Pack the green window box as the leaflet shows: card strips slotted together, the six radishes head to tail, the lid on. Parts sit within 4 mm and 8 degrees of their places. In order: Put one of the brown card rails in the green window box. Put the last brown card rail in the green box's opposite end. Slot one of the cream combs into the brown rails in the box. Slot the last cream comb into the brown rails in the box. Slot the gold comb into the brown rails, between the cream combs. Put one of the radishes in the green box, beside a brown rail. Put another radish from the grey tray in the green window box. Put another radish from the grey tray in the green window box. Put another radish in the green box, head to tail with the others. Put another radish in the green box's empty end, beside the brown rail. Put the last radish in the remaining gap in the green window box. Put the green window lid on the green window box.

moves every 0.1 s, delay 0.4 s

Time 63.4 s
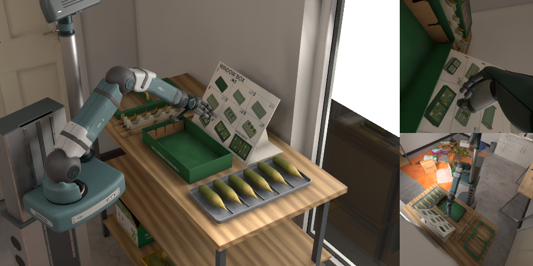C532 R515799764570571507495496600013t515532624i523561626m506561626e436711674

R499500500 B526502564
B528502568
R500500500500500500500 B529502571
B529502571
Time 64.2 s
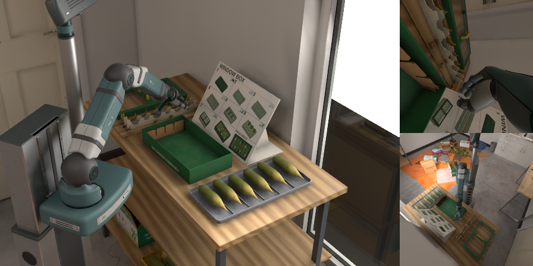C532 R484799788565571527466496594013t515532624i523561626m506561626e435711680

B510501526
R500500499
R502500499
hold
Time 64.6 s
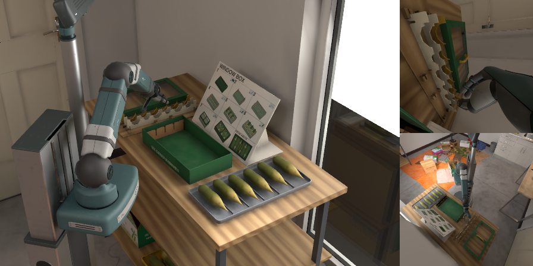C532 R465799797560571537451496587013t515532624i523561626m506561626e434711683

hold
hold
hold
hold
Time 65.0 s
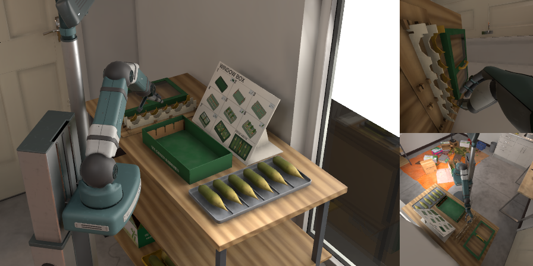C532 R458799800558571541446496584013t515532624i523561626m506561626e434711683

hold
hold
R500507506
R499515513501499499500
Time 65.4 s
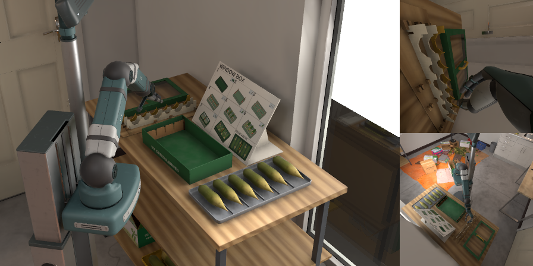C532 R458799800558571541446496584013t515532624i523561626m506561626e434711683

R498524520
R498528524502499499500
R498526522502499499500
R498520517
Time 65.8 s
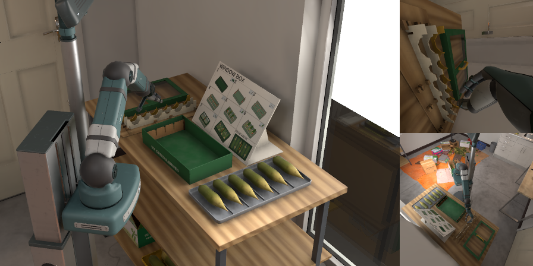C532 R457800801558571541446496584013t515532624i523561626m506561626e434712684

R498510509
hold
hold
hold
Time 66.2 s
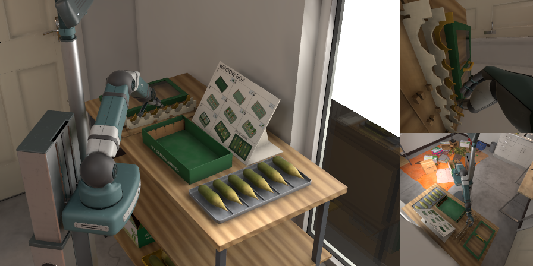C532 R457811810558569543444495583013t515532624i523561626m506561626e434725692

hold
hold
hold
hold
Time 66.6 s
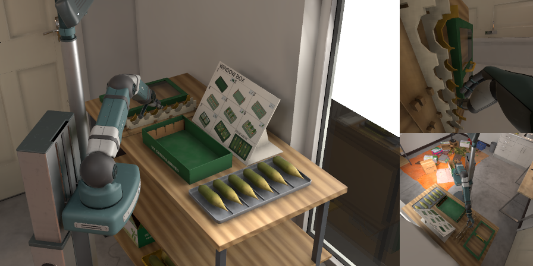C532 R457814812558569544444495583013t515532624i523561626m506561626e434729693

hold
Rt501504500i498497500m499498500
hold
Ri498498500m499498500
Rm499499500
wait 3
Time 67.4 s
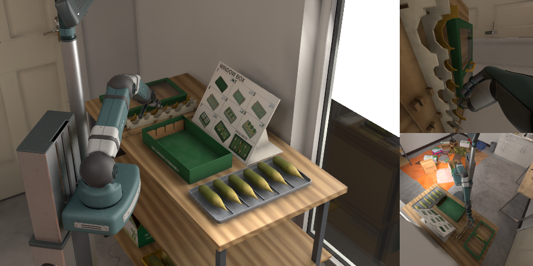C532 R457814812558569544444495583008t515536624i522558626m505559626e434729693

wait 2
R500505500
R500510499501500500500
R501512499
R501512499
R500511500
R499511500
R499507500
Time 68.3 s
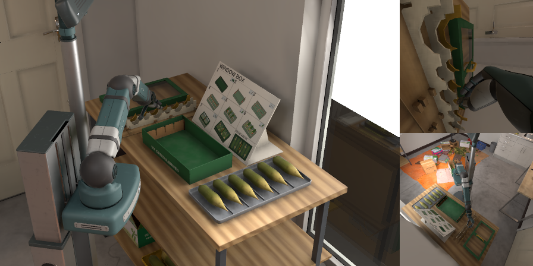C532 R457816812558569544444494583007t516536624i521558626m504558626e434730694

R500502500
hold
Rm499501499
Rt501507499i500493498
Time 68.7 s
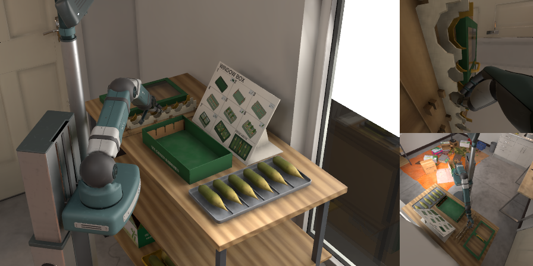C532 R457821812558569544444494583007t516536624i521558626m504558626e434733695

Rm500494498
Ri500493497m500496499
Rt500507498i500493497m501496499
Rt500510497m501496499
Rt500512496i499493497m501496500
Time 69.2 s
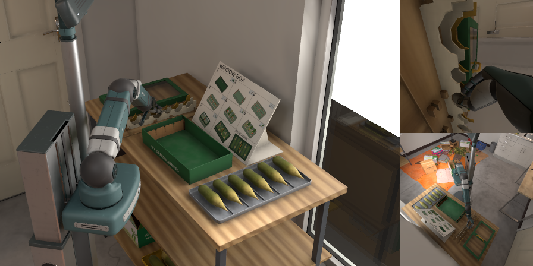C532 R457821812558569544444494583007t516536624i521558626m504558625e434733695

Rt500513495
Rt500513495m500495499
Rt500514494i499493497m499494497
hold
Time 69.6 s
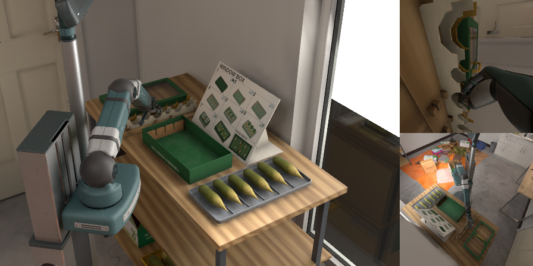C532 R457821812558569544444494583000t516540624i522553624m504555624e434733695

hold
hold
hold
R500495500496498498500
